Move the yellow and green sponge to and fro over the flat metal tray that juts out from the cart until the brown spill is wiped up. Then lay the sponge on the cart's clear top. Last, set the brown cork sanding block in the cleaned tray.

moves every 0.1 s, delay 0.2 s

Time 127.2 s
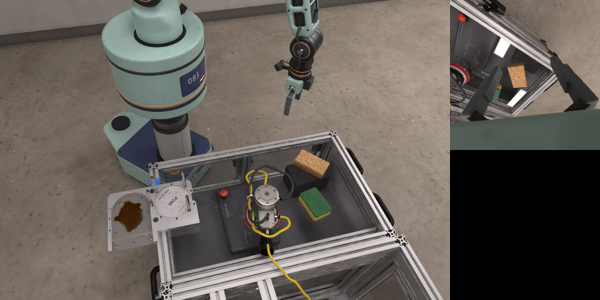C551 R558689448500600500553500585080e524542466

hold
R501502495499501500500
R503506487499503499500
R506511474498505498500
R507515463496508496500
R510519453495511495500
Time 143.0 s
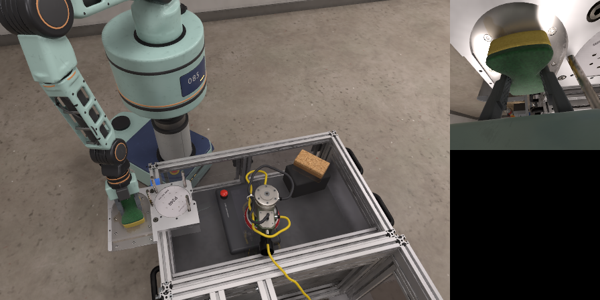C551 R429728364513594469592500538041e408580402

hold
R498494503
R495487510
R491481522
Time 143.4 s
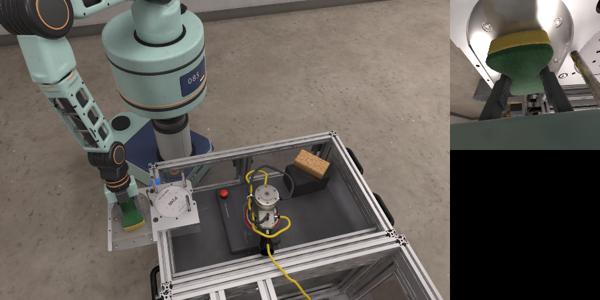C551 R429728364513594469592500539041e408579402

R489479535
R490481548
R494484556e479483517
R502488560e484488513
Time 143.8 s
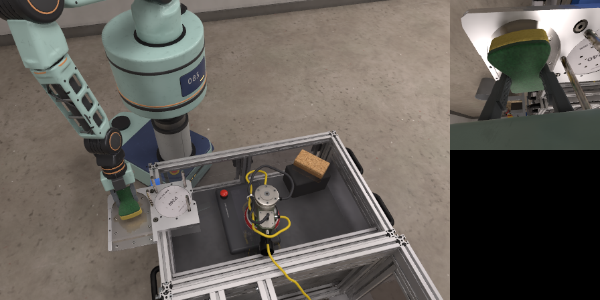C551 R426721375513594469592500539041e403571407

R511491559
R525494554
R536496548
R546498539
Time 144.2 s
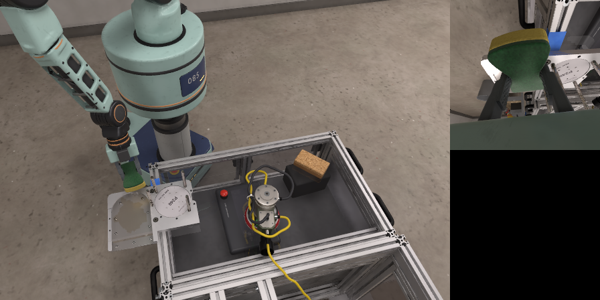C551 R429717397513594468592500539041e400568409

R553500531e535517478
R558502521e544519476
R560503514
R562503507
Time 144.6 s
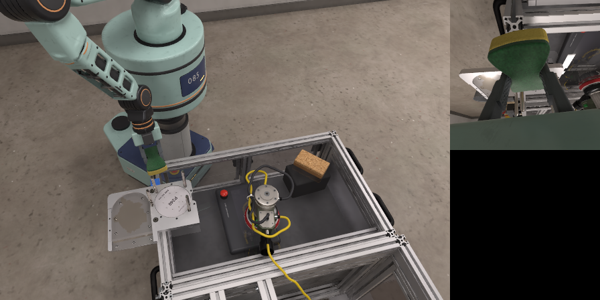C551 R448717409513594469592500539041e412574401

R562503503
R562504499e559512489
R562506495
R562508491
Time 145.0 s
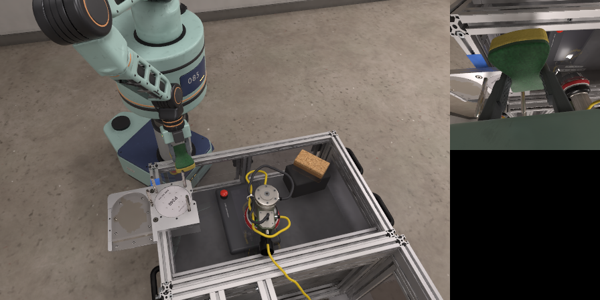C551 R472718411513594469592500539041e435578395

R560510489e555509499
R554514488e545513500
R544518487
R532522488
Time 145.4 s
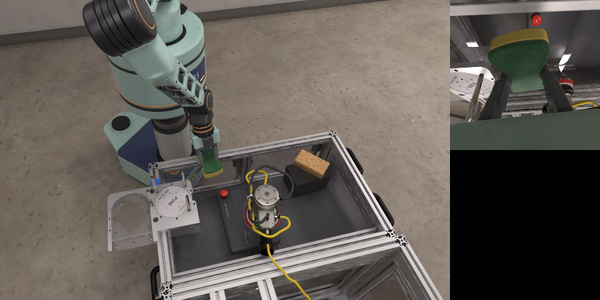C551 R494722407513594469592500539041e455582393

R520524491
R509522494
R504517496
R501510498
